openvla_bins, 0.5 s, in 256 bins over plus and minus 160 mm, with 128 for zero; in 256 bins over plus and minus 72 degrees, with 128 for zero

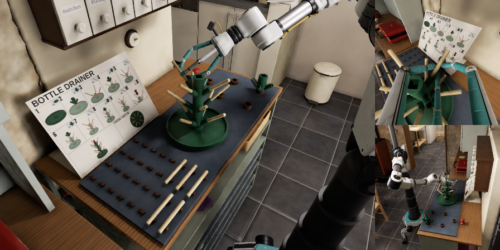R -14 -189 930, -80 56 21, 7 -27 96, 19, tips 0 -12 200, 15 9 199, -16 9 200. Camera 723, 0 -75 -66

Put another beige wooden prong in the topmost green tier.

127 110 115 129 128 120 39 128 123 128 131 130 128 125 129 127
